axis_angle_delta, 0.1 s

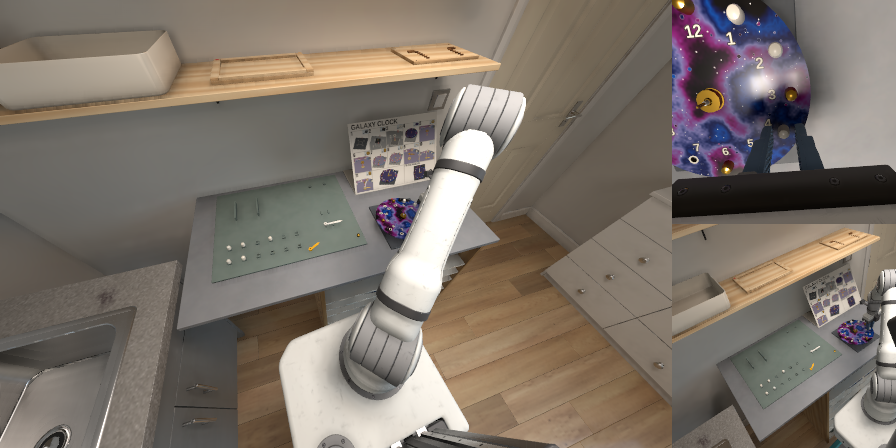R 412 -423 54, 0 -1 -100, -8 -100 1, 24. Base. Head -21 50. Camera -4 121 705, 60 -23 -76, -36 -93 0

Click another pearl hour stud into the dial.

position: 0.2 1.2 2.6; rotation: 0.92 -0.40 -0.02 0.1; gripper: 2.5
base: 0.0 0.0 0.0
